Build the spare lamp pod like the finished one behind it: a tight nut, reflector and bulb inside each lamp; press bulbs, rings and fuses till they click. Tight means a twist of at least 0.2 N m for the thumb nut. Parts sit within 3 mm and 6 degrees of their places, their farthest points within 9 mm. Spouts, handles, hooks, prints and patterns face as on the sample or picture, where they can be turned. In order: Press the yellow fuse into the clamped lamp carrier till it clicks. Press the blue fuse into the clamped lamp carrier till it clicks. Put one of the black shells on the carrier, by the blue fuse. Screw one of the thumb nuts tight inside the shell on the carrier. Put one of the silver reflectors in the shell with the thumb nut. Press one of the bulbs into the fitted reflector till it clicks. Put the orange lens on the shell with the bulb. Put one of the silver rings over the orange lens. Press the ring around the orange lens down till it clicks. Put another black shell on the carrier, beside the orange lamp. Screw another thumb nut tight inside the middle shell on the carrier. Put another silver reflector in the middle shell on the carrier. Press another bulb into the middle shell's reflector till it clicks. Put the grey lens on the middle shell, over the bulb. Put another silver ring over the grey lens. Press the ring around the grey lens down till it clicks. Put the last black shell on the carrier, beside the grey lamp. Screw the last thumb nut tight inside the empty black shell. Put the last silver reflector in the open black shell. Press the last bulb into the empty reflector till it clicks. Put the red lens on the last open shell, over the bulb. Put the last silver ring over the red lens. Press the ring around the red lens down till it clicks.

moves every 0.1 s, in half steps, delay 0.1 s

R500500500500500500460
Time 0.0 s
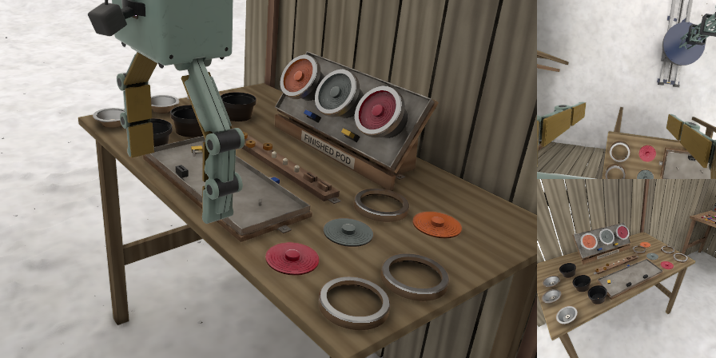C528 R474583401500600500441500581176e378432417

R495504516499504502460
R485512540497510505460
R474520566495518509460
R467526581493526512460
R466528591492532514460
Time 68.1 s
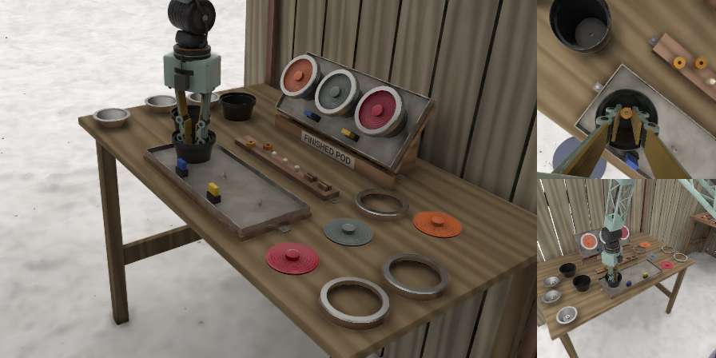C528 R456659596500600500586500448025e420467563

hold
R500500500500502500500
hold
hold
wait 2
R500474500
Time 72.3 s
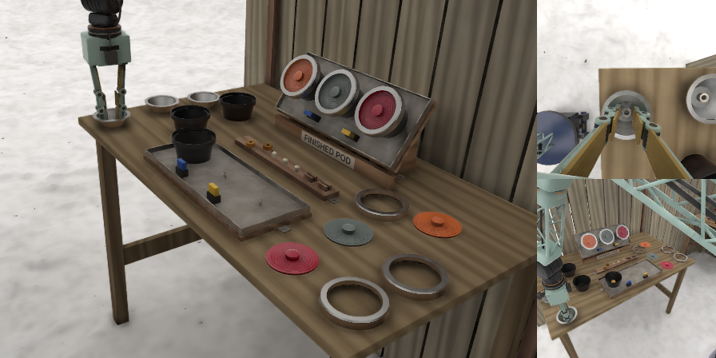C528 R389662653500600500589500546029e369473603

R500502500500500500490
R500500500500500500490
R500500500500500500475
hold
hold
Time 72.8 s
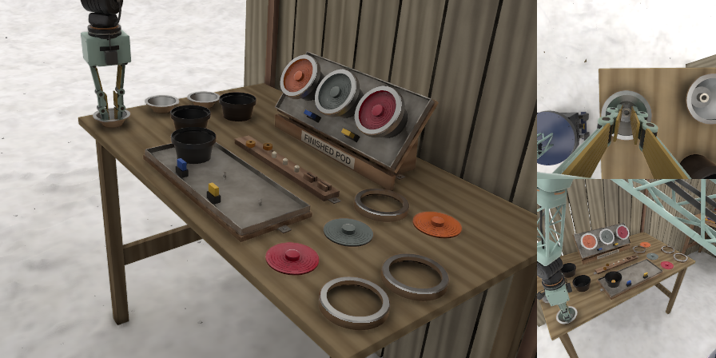C528 R389663653500600500589500547020e369473603

hold
hold
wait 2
R501472498500496500500
R506444494500492500500
R522424479500482500500
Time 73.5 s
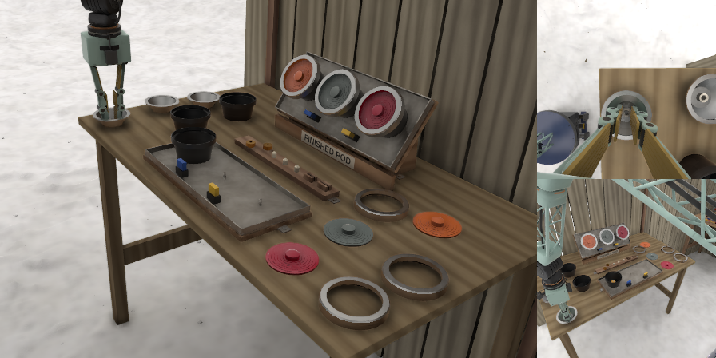C528 R390659653500600500587499548019e368468601

R543426463499470502500
R562438449498464503500
R572454439497462501500
R578472433497462501500
R580478429497462498500
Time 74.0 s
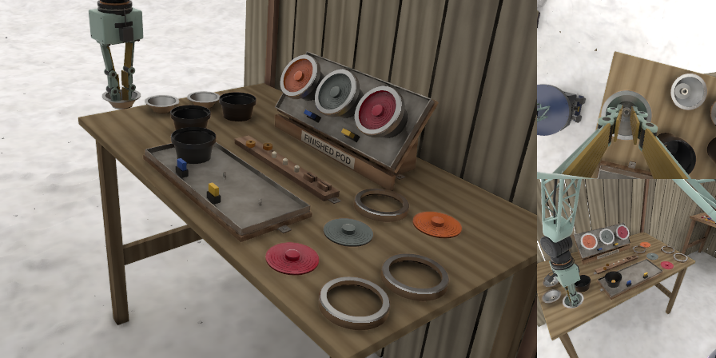C528 R404642640500600501569499573019e378454586

R582486430498462499500
R581488432498462499500
R582488430497464498500
R580488429497464498500
R580488429497462498500
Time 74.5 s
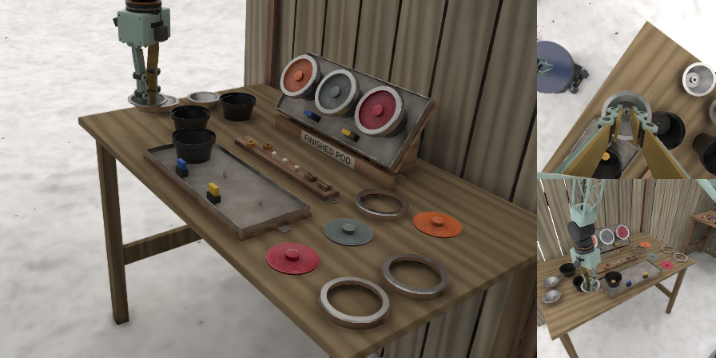C528 R427638621499600501538500592019e394450573

R582490430499462497500
R582492430499464497500
R582494430499464497500
R575502438497466498500
R564510445497472498500
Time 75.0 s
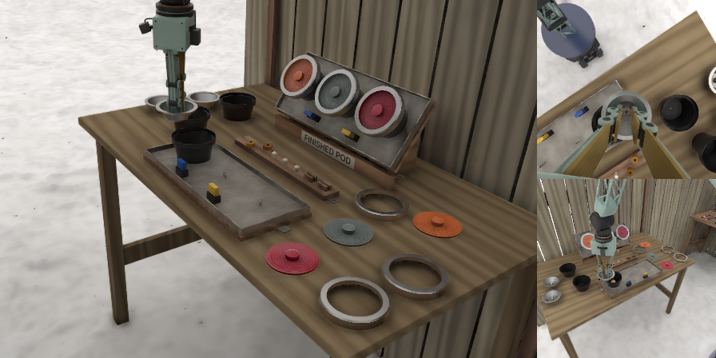C528 R449636602499600501503499600019e408450559

R541522464498482496500
R518526485
R504520498
hold
hold
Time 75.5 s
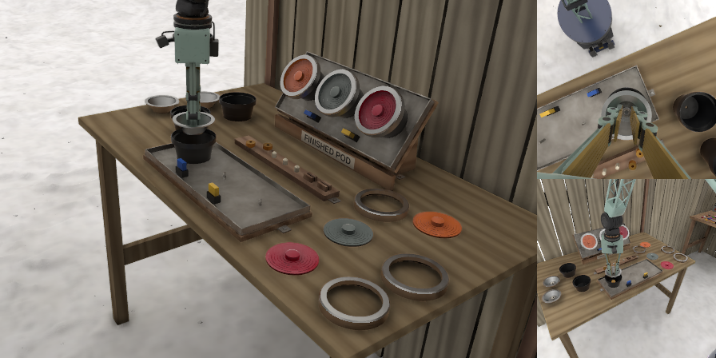C528 R457641595500600500492500600019e413453557

hold
hold
hold
R500518500
R500538500
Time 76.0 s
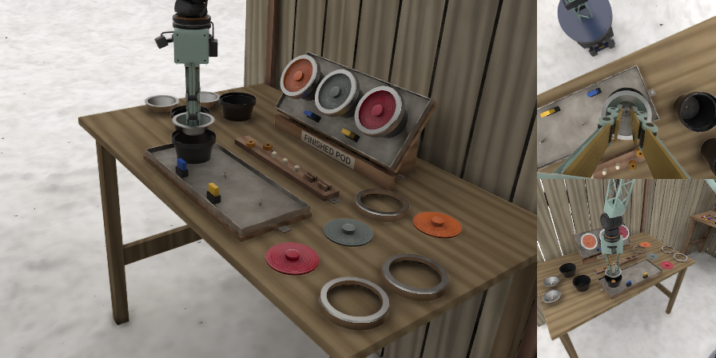C528 R456642595500600500492500600019e414454558

R499552502
R498548499
R500536500
R500524500
hold
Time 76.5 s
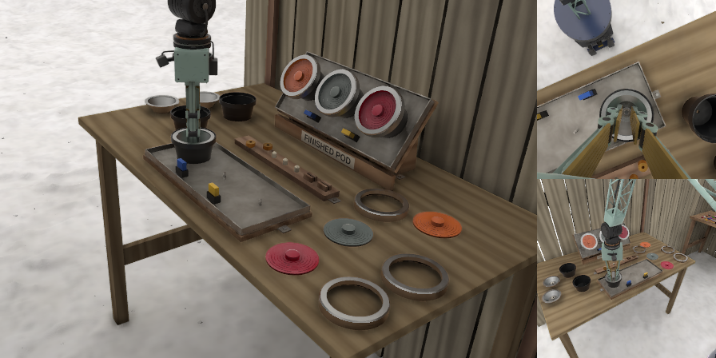C528 R456653595500600500492500600019e418462562

hold
R500502500500500500510
R500502500500500500507
hold
hold
hold
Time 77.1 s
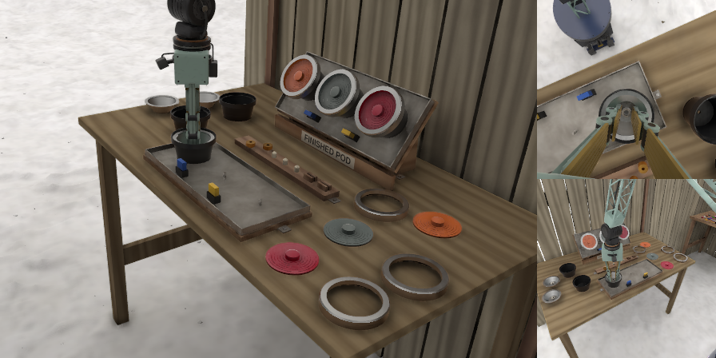C528 R456653596500600500492500600027e418463562

hold
R500472500
R504446500500500500495
R531438503500496500497
R565454504499492502500
R592476507499488502500
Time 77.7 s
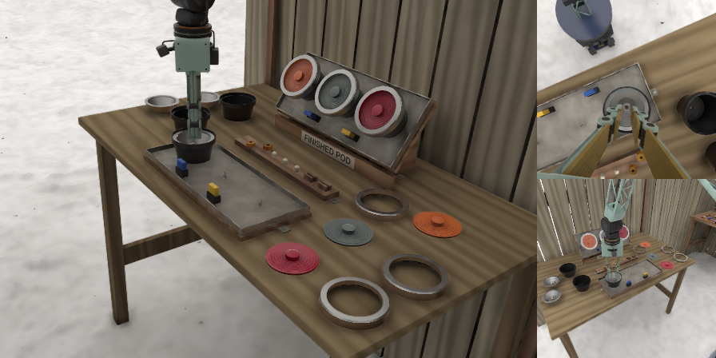C528 R461643596501600500490500599022e416456557

R602494506499486502500
R607508509500486500500
R610512508501486498500
R608516507502486497500
R606522506502486497500
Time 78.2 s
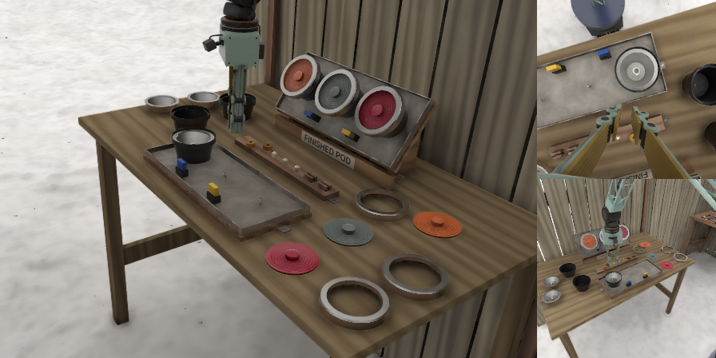C528 R489642598498600499477500597024e430470553

R595528506502486497500
R579532506500490496500
R549534504501494494500
R520534503
R504520500
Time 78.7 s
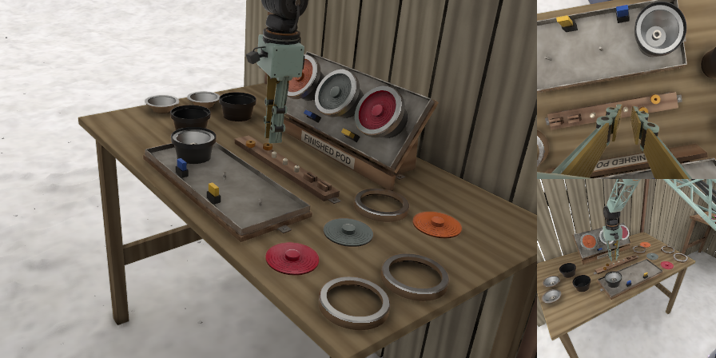C528 R509650600498600499468500595024e439485553

R500508500
hold
R500500500
R502502501
R500520500
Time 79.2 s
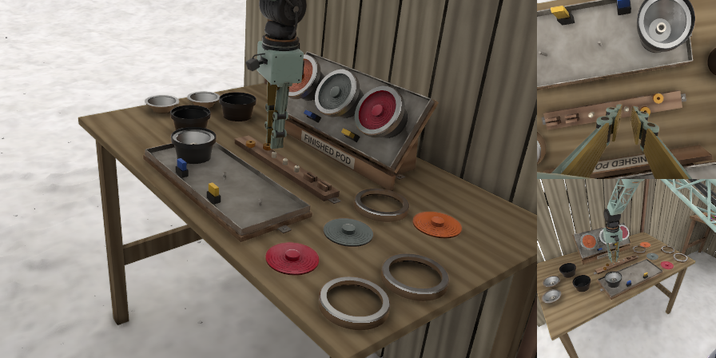C528 R509652600500600500468500595024e439485553

R500538500
R502542501
R500532500
R498516499
hold
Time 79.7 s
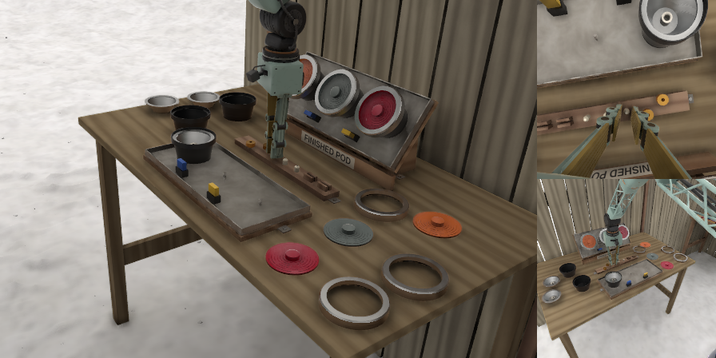C528 R509660600500600500468500595024e441491554

R500500500
R500500500500500500476
hold
R500500500
hold
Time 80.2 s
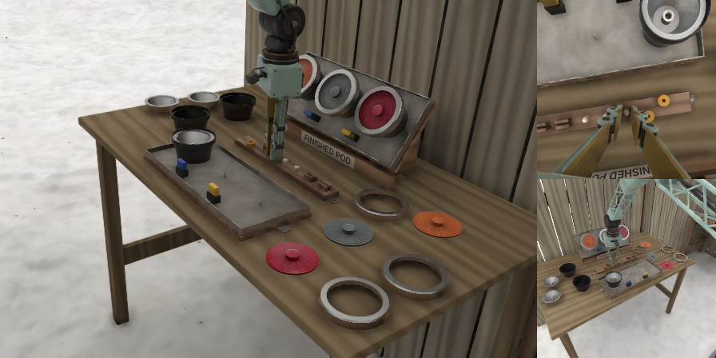C528 R509660600500600500468500595012e441491554

hold
hold
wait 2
R500496500
R500492500
R500488500
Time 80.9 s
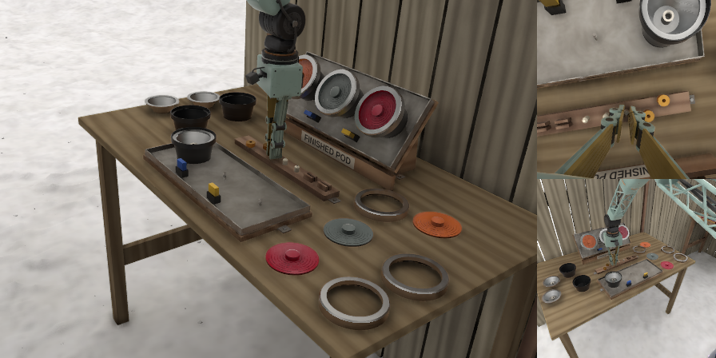C528 R509660600500600500468500595011e441491554

R500484500
R500482500
hold
hold
R500480500
R500478500
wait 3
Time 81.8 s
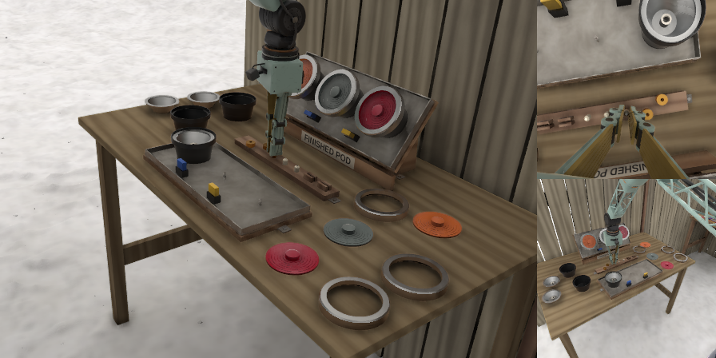C528 R509657600500600500468500595011e440488554

hold
hold
hold
hold
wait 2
R491478499500498500500
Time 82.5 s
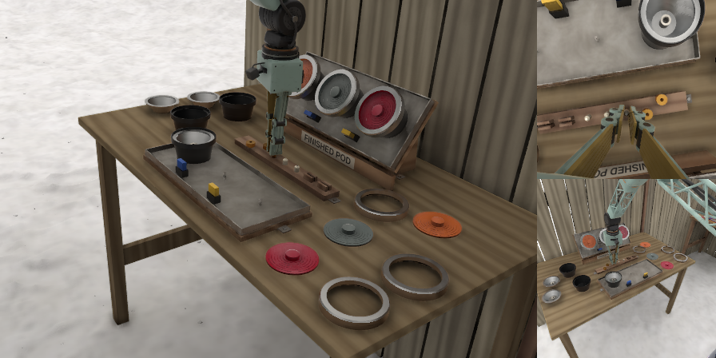C528 R509657600500600500468500595011e440489554

R479454499500496500500
R453442497500488500500
R429452494499482502500
R411460493499480502500
R405462491498480503500
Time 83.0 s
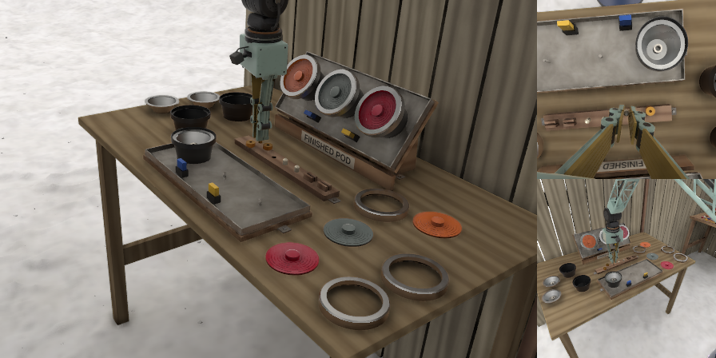C528 R495645599502600501457500590011e430470553

R402468492497480505500
R401472494497478505500
R401476494497478505500
R402480492497480505500
R411488493497482505500
